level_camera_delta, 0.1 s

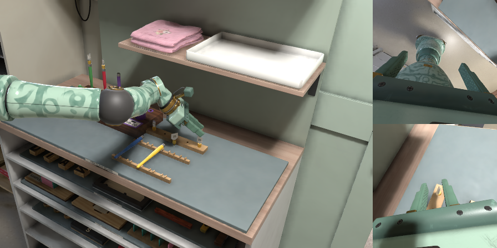R 74 655 1044, 74 67 0, 1 0 -100, 30. L -672 396 1066, 0 100 0, 99 0 -11, 110. Base. Camera 1609, 2 52 85, 100 -5 0

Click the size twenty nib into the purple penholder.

R499506500500500500500 L500500500 B500500500
